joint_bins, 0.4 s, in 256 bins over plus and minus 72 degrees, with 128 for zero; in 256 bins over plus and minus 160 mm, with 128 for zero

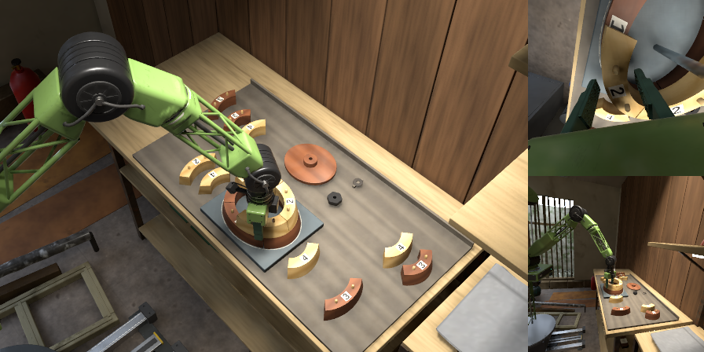R joints 18 47 99 0 34 -152, 852 -252 87, 0 0 -100, 72 70 0, 58. Torso joints 706. Base. Camera 378 -1012 1372, 35 54 -77, 83 -56 -2

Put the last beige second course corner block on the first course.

128 127 128 128 129 128 142 128 128 128 128
